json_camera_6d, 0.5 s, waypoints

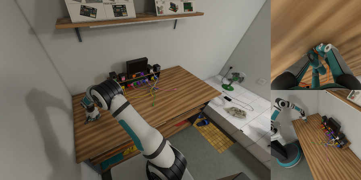R -357 248 932, -7 65 76, -45 -70 56, 23, tips 0 28 100, 13 -4 146, 10 12 148, -10 11 148, -13 -4 147. Base. Camera 835, 0 -73 -68
{"arm": {"position": [-0.357, 0.248, 0.932], "rotation": [-0.890, 0.305, -0.339, -0.451, -0.698, 0.556], "gripper": 0.023, "thumb": [0.000, 0.028, 0.100], "index": [0.013, -0.004, 0.146], "middle": [0.010, 0.012, 0.148], "ring": [-0.010, 0.011, 0.148], "little": [-0.013, -0.004, 0.147]}, "base": [0.000, 0.000, 0.000]}

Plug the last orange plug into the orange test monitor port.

{"arm": {"position": [-0.357, 0.248, 0.932], "rotation": [-0.890, 0.305, -0.339, -0.452, -0.696, 0.558], "gripper": 0.007, "thumb": [0.000, 0.028, 0.100], "index": [0.013, -0.004, 0.146], "middle": [0.001, 0.008, 0.144], "ring": [-0.002, 0.009, 0.145], "little": [-0.014, -0.004, 0.146]}, "base": [0.000, 0.000, 0.000]}
